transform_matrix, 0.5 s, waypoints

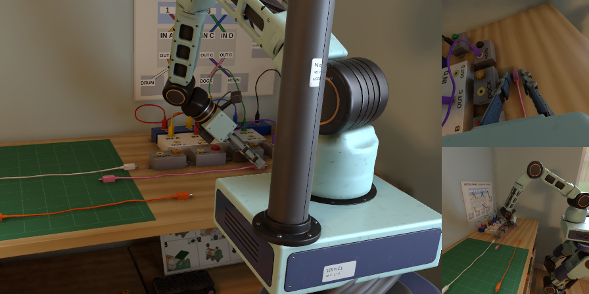R 520 -115 30, -5 -73 -68, -100 6 1, 27. Base. Camera -597 453 501, 87 -37 -34, -37 -93 6
matrix: -0.035 -0.998 -0.046 0.520 -0.682 0.057 -0.729 -0.115 0.730 0.006 -0.683 0.030; gripper: 0.027
base: 0.000 0.000 0.000

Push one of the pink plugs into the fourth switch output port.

matrix: -0.035 -0.999 -0.042 0.520 -0.683 0.054 -0.728 -0.118 0.729 0.004 -0.684 0.020; gripper: 0.017
base: -0.001 0.000 0.000
